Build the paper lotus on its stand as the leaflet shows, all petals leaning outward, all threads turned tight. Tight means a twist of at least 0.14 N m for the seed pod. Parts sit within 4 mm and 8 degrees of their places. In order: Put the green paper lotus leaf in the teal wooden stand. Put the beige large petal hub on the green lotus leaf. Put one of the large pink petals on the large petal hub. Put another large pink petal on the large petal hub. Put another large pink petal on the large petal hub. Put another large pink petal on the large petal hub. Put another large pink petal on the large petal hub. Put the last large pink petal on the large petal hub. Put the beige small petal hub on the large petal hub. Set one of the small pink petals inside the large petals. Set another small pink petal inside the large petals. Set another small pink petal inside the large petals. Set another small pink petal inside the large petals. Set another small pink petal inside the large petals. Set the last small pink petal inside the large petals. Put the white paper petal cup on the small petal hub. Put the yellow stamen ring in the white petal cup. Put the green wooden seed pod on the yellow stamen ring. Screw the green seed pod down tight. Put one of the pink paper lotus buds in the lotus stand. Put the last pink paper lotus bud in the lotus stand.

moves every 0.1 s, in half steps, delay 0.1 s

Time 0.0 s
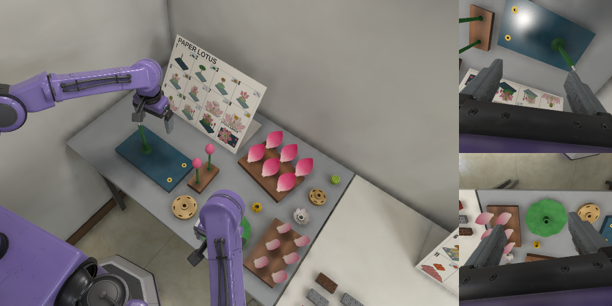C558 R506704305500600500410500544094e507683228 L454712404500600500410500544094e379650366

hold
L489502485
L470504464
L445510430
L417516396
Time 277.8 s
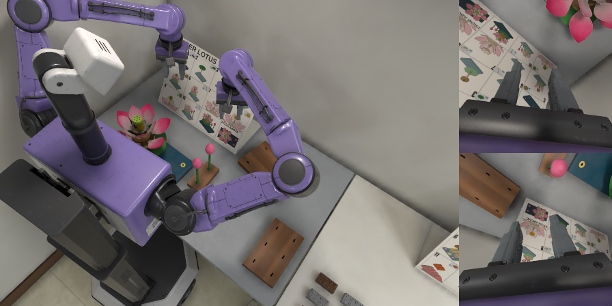C558 R517701407499600501400499500042e547653330 L468698442500600501402499520042e386629427

R698512484498452498500e531562460 L541522367498608500500e535514512
R698520484498452498500e524558472 L542524365498608500500e545516511
R688526483498454498500e519552481 L542526365498608500500e555520510
R659534485498462498500e517546491 L539530366498608500500e564522508
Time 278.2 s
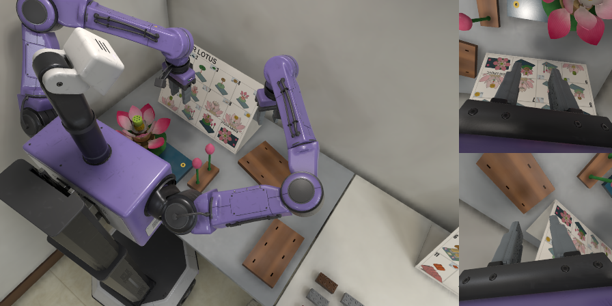C558 R547703405499600500403499475042e552663323 L474701422500600501429499571042e391631428

R621538488500472498500 L539532366498608500500e574526505
R573532493500482498500 L539536366498608500500e582532502
R536520497 L539540366498608500500e588536496
L539548366498608500500e595544493
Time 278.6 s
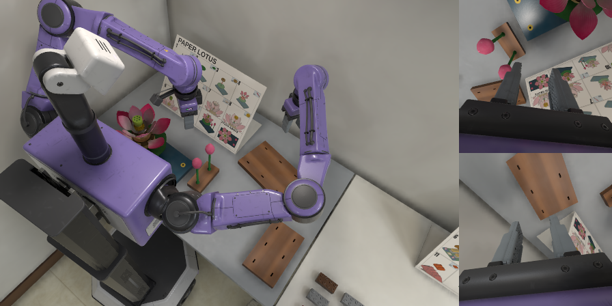C558 R566708403499600500408499461042e555669321 L481706401499600500480499598042e402635429

R504502500 L537554372498604498500e597548487
L532560392498588498500e587548486
L526560420498566498500e569544489
L515544451500540498500e545532493
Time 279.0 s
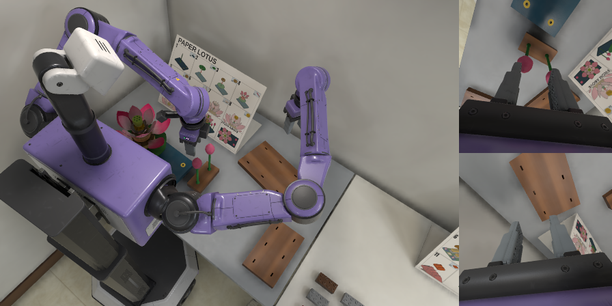C558 R567709403500600500408500460042e555670321 L486715382500600500533500595042e416641428

Le524518498
hold
hold
hold
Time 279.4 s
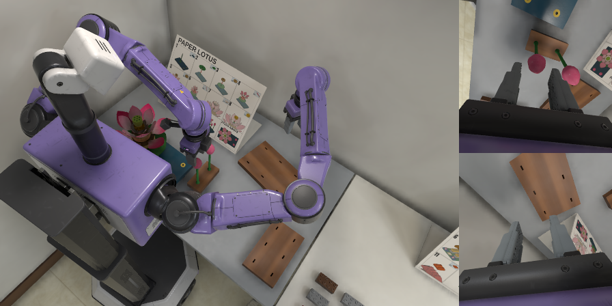C558 R567709403500600500408500460042e555670321 L488719378500600500544500590042e422645427

hold
L502526502498498502500
L504552504
L504574504
L502576502
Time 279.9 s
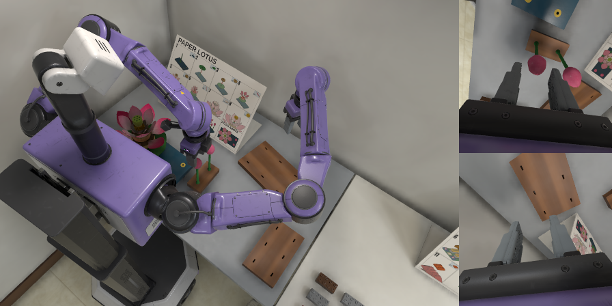C558 R567709403500600500408500460042e555670321 L488722378500600500544500590042e423646427

L500556502
hold
hold
hold
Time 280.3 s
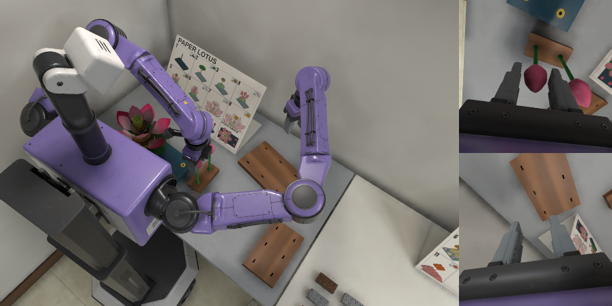C558 R567709403500600500408500460042e555670321 L488732378499600499544501590042e426650427

L500500500
L500500500500500500484
hold
hold
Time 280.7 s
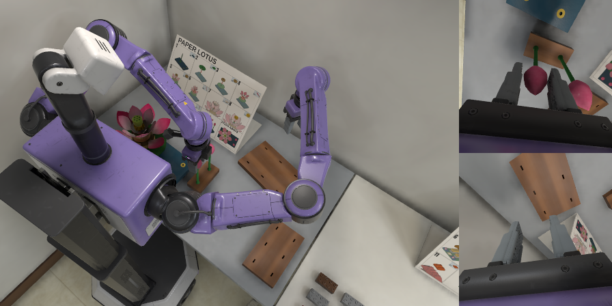C558 R567709403500600500408500460042e555670321 L488732378500600499544501590031e426650427

L500500500
hold
hold
hold
hold
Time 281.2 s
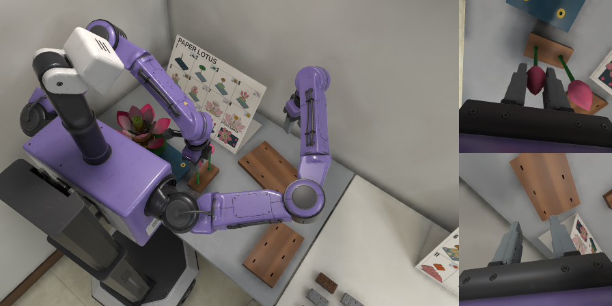C558 R567709403500600500408500460042e555670321 L488732378499600499544501590027e426650427

L500496500
L500476500e494496502
L498456500e486488501
L490442501500508500500e477484506
L476442502500518500500e471482512
L450452502500540500500e462490529
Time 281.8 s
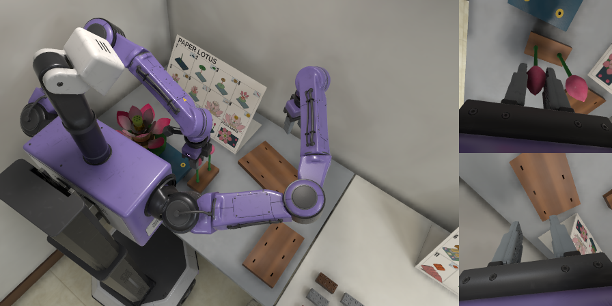C558 R567709403500600500408500460042e555670321 L488727378500600499544501590027e424648428

L425464505500562500500e451500545
L403480505500580500500e444514560
L391492508502590500500e439524566
L391504508502588500500e445534564
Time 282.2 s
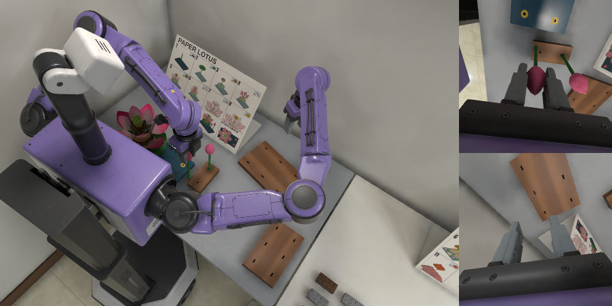C558 R567709403500600500408500460042e555670321 L479720379500600499566501575027e417648433

L401514507502580502500
L427528505500560502500
L454538503500538502500
L478534500
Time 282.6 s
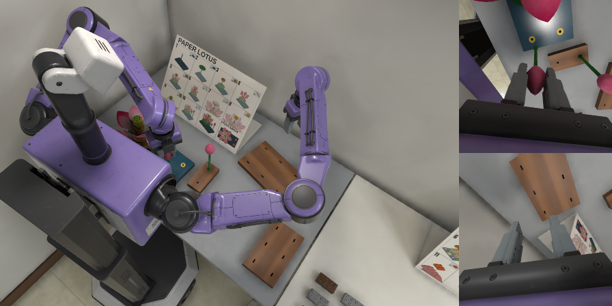C558 R567709403500600500408500460042e555670321 L464722380500600500592500540027e410653442

hold
hold
hold
hold
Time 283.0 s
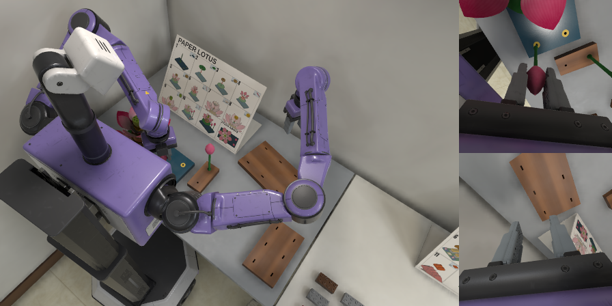C558 R567709403500600500408500460042e555670321 L461726380499600500595500533027e409655444

L502502504
L504504506
L504508506
L502512502
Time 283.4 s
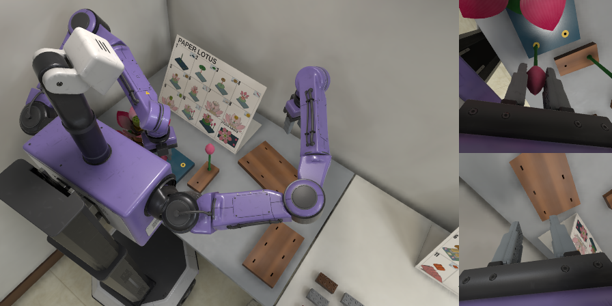C558 R567709403500600500408500460042e555670321 L461726380499600500595501533027e409655444

L500514500
L498518500
L500522500
L500526500500502500500
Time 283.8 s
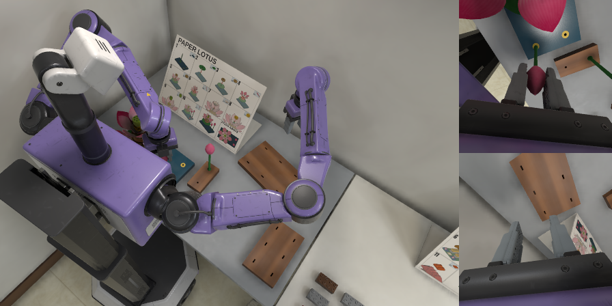C558 R567709403500600500408500460042e555670321 L461729381499600500594501533027e410656444

L500520500
hold
hold
L498502500
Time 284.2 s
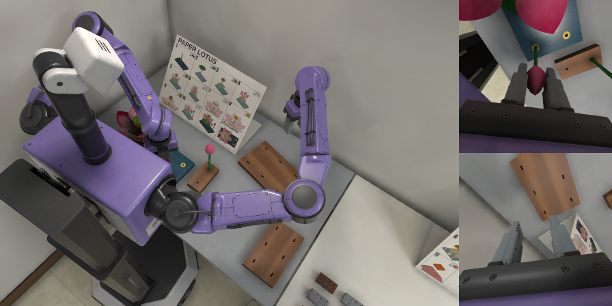C558 R567709403500600500408500460042e555670321 L461732381499600500595501532027e411658445

hold
hold
L500500500500500500515
hold
hold
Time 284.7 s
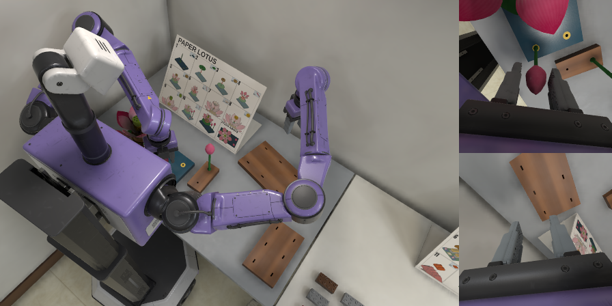C558 R567709403500600500408500460042e555670321 L461732381499600500595501532042e411658445

hold
hold
hold
L500474500e492496501
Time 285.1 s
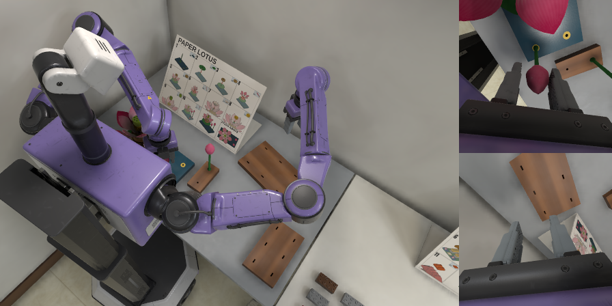C558 R567709403500600500408500460042e555670321 L461732381499600500595501532042e411658445

L500450500
L500424500
L504416502500496500500
L526420508500484500500
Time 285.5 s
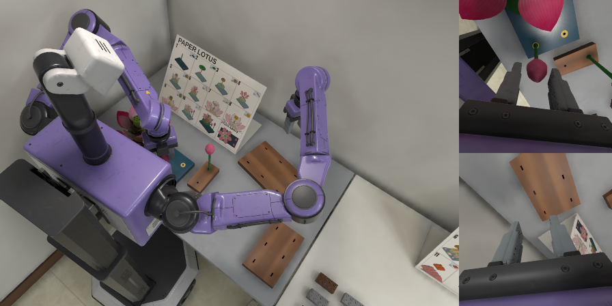C558 R567709403500600500408500460042e555670321 L461724381500600500595500532042e409656444

L553436516500466500500e504466476
L598456529500442500500e530472466
L632476539500420500500e553480454
L655496547500408500500e570486443
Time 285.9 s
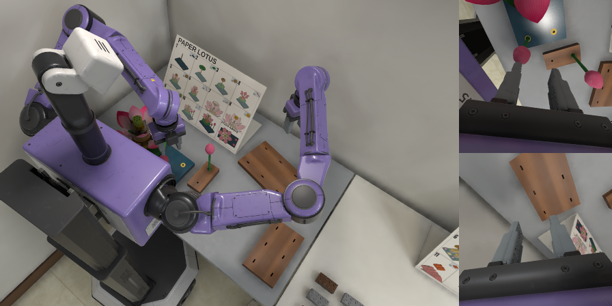C558 R567709403500600500408500460042e555670321 L470715383499600500587501549042e408650441

L659512549500404498500e578496439
L635526542500418498500e574506447
L604534533502436496500e559514460
L563530520502462496500e538514477
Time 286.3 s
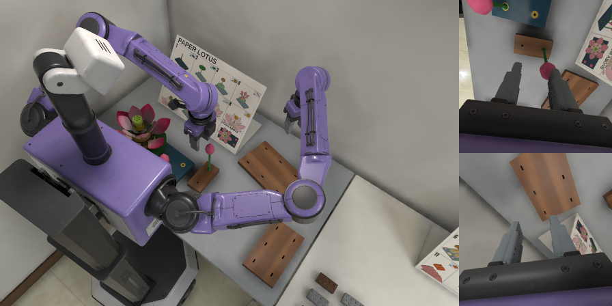C558 R567709403500600500408500460042e555670321 L493716390499600499555501584042e420648432

hold
hold
hold
hold
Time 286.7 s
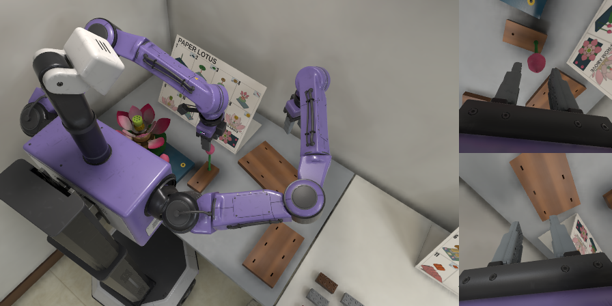C558 R567709403500600500408500460042e555670321 L499719392500600500544500590042e424650429

hold
L500526502
L500550502498498502500
L500572502
L500574502
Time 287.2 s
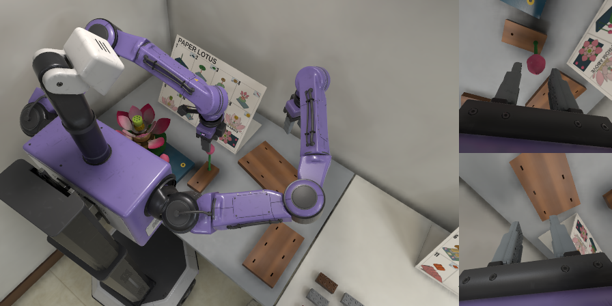C558 R567709403500600500408500460042e555670321 L499722392500600500544500590042e425651430

L500556502500500500500
hold
hold
hold
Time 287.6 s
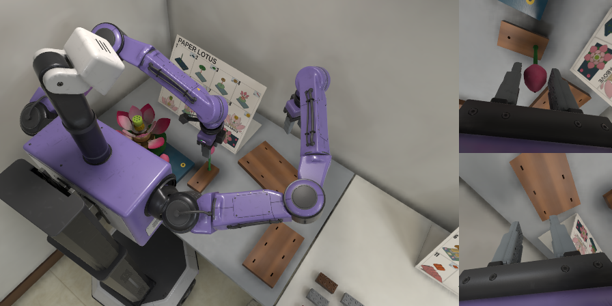C558 R567709403500600500408500460042e555670321 L499731392499600499544501590042e427655430

hold
L500500500500500500484
hold
hold
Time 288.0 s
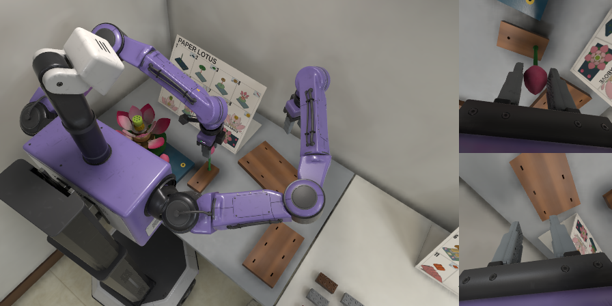C558 R567709403500600500408500460042e555670321 L499732392500600500544501590031e427655430

hold
hold
hold
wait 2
L500496500
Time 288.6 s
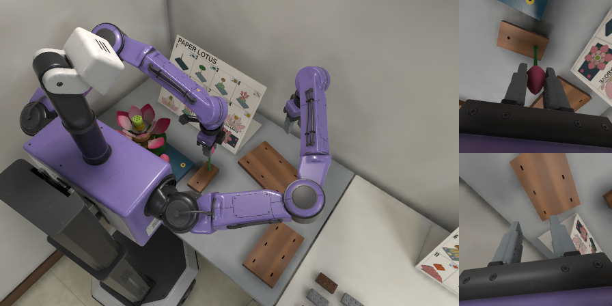C558 R567709403500600500408500460042e555670321 L499732392500600500544501590026e427655430

L500476500e496496502
L498454500e488486499
L488440501e478476502
L470440504e465470508
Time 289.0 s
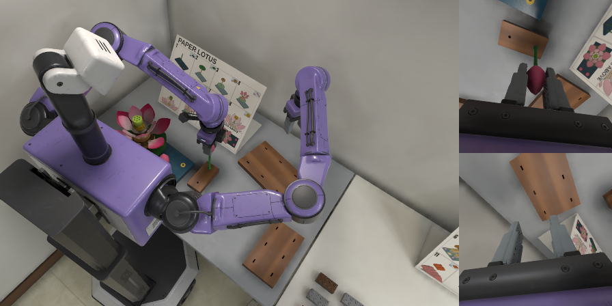C558 R567709403500600500408500460042e555670321 L499728392500600500544501590026e427654430

L431452509e440464526
L397468515e415464540
L376488517e400468547
L376506517e405480545
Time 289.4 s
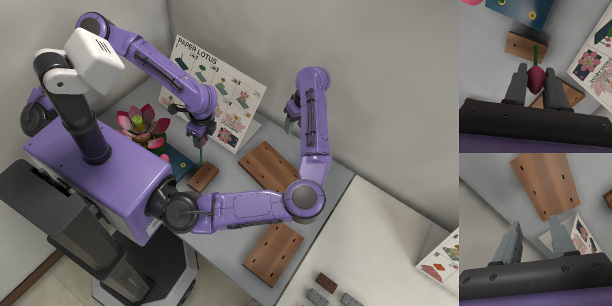C558 R567709403500600500408500460042e555670321 L489721394500600500544500590026e419649433

L405526511e433494535
L441536508e464506524
L472534502
hold
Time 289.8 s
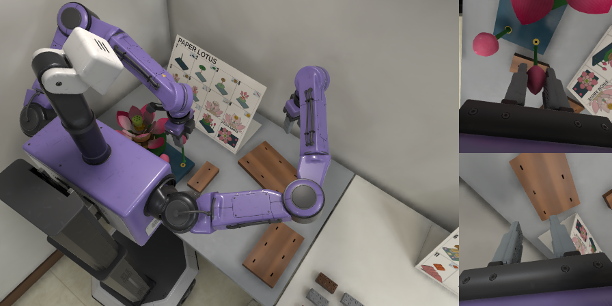C558 R567709403500600500408500460042e555670321 L475724396500600500544500590026e407647439

hold
hold
hold
hold
L500502502
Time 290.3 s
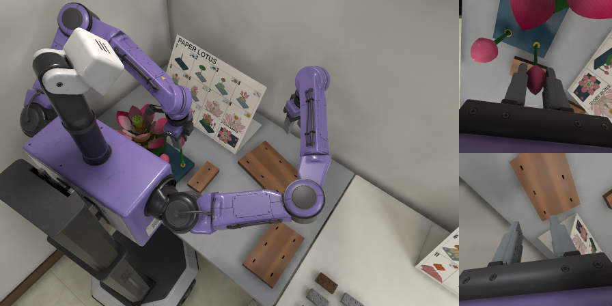C558 R567709403500600500408500460042e555670321 L474726396500600500544501590026e406648440

L500504504
L500508504
L498512502
L500514502
L500518500
